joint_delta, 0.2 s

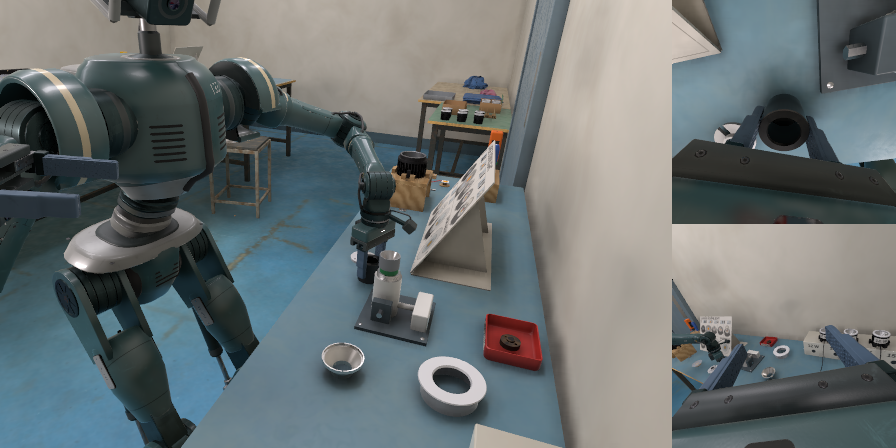R joints 3 33 59 135 -75 84 -20, 336 -337 401, 77 63 -7, 63 -77 5, 110. L joints 50 64 -72 115 -113 81 39, 375 284 29, -1 0 -100, -19 -98 0, 55. Torso joints 372. Base. Camera 763 -585 566, -45 79 -41, 86 51 5

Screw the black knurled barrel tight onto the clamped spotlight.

L524509520522529535514490 B500500500
